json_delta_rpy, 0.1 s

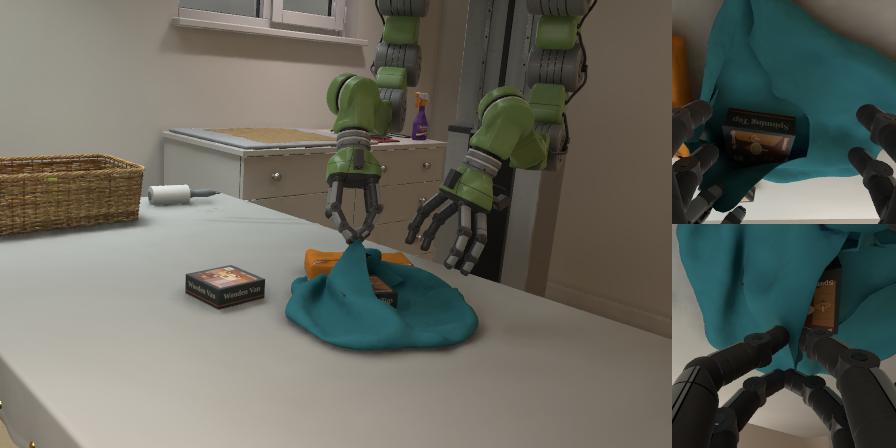R 532 134 854, 27 38 -88, -82 58 -1, 0, tips 19 -3 145, 18 8 150, -18 4 147, -18 -5 147. L 435 239 836, 35 -16 -92, 32 95 -5, 104, tips 18 60 147, 18 -60 147, -18 -59 147, -18 60 147. Camera 1296 870 1123, -68 -70 -23, -72 69 7

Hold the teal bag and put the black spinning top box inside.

{"right": {"position": {"x": -9.3, "y": 7.8, "z": -1.4}, "rotation": {"roll": -0.8, "pitch": 0.6, "yaw": 0.0}}, "left": {"position": {"x": -8.8, "y": 17.8, "z": 8.1}, "rotation": {"roll": -0.3, "pitch": 0.9, "yaw": 1.5}}}
